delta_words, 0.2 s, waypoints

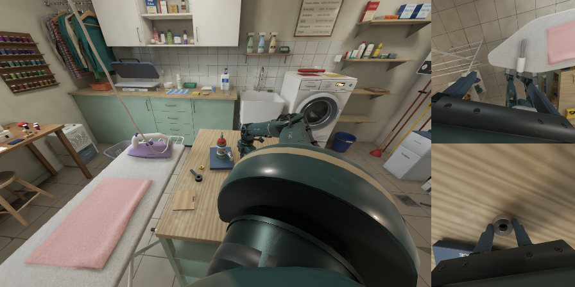R 170 550 654, 0 100 0, 45 0 -89, 40. L -515 137 -149, 0 100 0, 53 0 85, 110. Base. Head -58 33. Camera 564, 0 55 84, 100 0 0

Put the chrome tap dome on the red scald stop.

R left 1 up 31 cw 1 close 5 L down 1 B500500500 E502500
